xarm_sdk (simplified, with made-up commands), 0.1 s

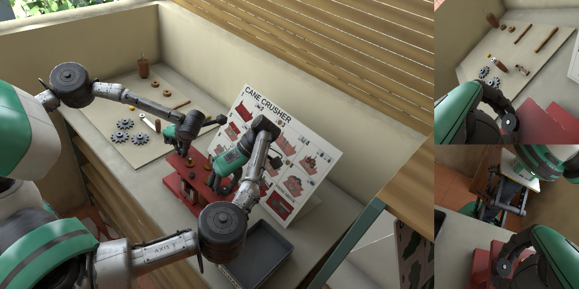R 532 -218 135, -1 0 -100, -89 45 1, 23, tips 15 25 125, 24 64 126, 6 63 125, -11 43 56, -22 42 51. L 555 -14 135, 0 1 -100, -37 -93 -1, 24, tips 13 -25 124, 23 -65 126, 6 -64 126, -10 -43 56, -22 -41 51. Base. Camera 47 -529 846, 59 43 -68, 66 -75 9
right.set_servo_cartesian([531.9, -218.2, 135.1, 179.4, -0.5, -116.5])
right.set_gripper_position(206)
right.move_thumb(15.2, 25.3, 124.6)
right.move_index(23.8, 64.2, 126.2)
right.move_middle(5.9, 62.9, 125.2)
right.move_ring(-10.5, 42.5, 56.1)
right.move_little(-21.9, 41.6, 51.0)
left.set_servo_cartesian([554.5, -14.0, 134.7, -179.6, 0.3, -21.6])
left.set_gripper_position(215)
left.move_thumb(13.4, -25.2, 124.5)
left.move_index(23.5, -64.6, 126.1)
left.move_middle(6.1, -64.3, 126.0)
left.move_ring(-10.1, -43.2, 55.7)
left.move_little(-21.7, -41.4, 51.2)
base.move(0.0, 0.0, 0.0)

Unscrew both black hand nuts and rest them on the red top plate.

right.set_servo_cartesian([531.3, -218.8, 134.5, 179.4, -0.6, -125.5])
right.set_gripper_position(225)
right.move_thumb(15.2, 23.8, 124.6)
right.move_index(23.3, 65.7, 126.1)
right.move_middle(5.9, 63.8, 125.0)
right.move_ring(-10.3, 42.4, 56.2)
right.move_little(-21.2, 40.8, 51.6)
left.set_servo_cartesian([555.0, -14.1, 135.1, -179.8, 0.5, -30.8])
left.set_gripper_position(238)
left.move_thumb(13.5, -23.2, 123.9)
left.move_index(23.5, -66.0, 125.5)
left.move_middle(6.1, -65.8, 125.4)
left.move_ring(-10.2, -43.5, 55.4)
left.move_little(-21.0, -40.5, 52.0)
